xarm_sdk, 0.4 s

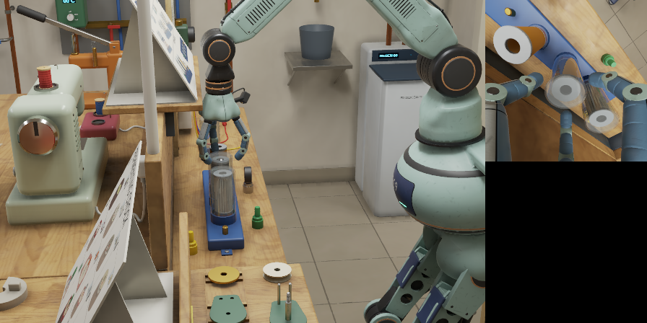R 517 23 132, 0 0 -100, -24 97 0, 67, tips 0 -42 147, 36 20 146, -36 21 146. Base. Camera 603 1614 747, -8 -93 -37, -100 9 -2
arm.set_servo_cartesian([516.9, 22.6, 131.7, -180.0, 0.2, -165.9])
arm.set_gripper_position(399)
arm.move_thumb(0.0, -41.6, 146.6)
arm.move_index(35.9, 20.4, 146.3)
arm.move_middle(-35.7, 20.7, 146.5)
base.move(0.0, 0.0, 0.0)

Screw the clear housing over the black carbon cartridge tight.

arm.set_servo_cartesian([517.1, 22.6, 126.3, -179.9, 0.2, -147.7])
arm.set_gripper_position(402)
arm.move_thumb(0.0, -42.0, 146.6)
arm.move_index(36.7, 20.6, 146.3)
arm.move_middle(-36.6, 20.9, 146.5)
base.move(-0.1, 0.1, 0.0)
